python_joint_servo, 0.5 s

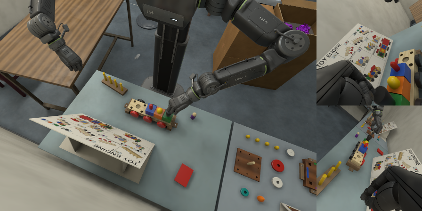R joints 74 74 -85 106 112 -56 -53, 452 -269 208, 0 0 -100, 26 97 0, 0, tips 8 39 102, 18 39 104, 6 37 57, -8 34 51, -18 33 46. L joints 76 72 -103 123 53 -23 24, 452 186 159, 14 -15 -98, -69 69 -21, 0, tips 18 -37 68, 14 -41 105, 5 -37 62, -8 -34 56, -18 -32 50. Torso joints 797. Base. Camera 780 215 801, -44 -12 -89, -38 92 6
right.servo_j([1.300, 1.292, -1.480, 1.858, 1.959, -0.981, -0.926])
right.gripper.move(0.000)
right.move_thumb(0.008, 0.039, 0.102)
right.move_index(0.018, 0.039, 0.104)
right.move_middle(0.006, 0.037, 0.057)
right.move_ring(-0.008, 0.034, 0.051)
right.move_little(-0.018, 0.033, 0.046)
left.servo_j([1.319, 1.255, -1.800, 2.139, 0.917, -0.395, 0.410])
left.gripper.move(0.000)
left.move_thumb(0.018, -0.037, 0.068)
left.move_index(0.014, -0.041, 0.105)
left.move_middle(0.005, -0.037, 0.062)
left.move_ring(-0.008, -0.034, 0.056)
left.move_little(-0.018, -0.032, 0.050)
torso.move(0.797)
base.move(0.000, 0.000, 0.000)

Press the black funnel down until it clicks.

right.move_thumb(0.010, 0.039, 0.101)
right.move_index(0.018, 0.039, 0.105)
right.move_little(-0.018, 0.034, 0.046)
left.servo_j([1.299, 1.245, -1.793, 2.133, 0.887, -0.394, 0.433])
left.move_thumb(0.018, -0.037, 0.067)
left.move_middle(0.005, -0.036, 0.062)
left.move_ring(-0.009, -0.034, 0.056)
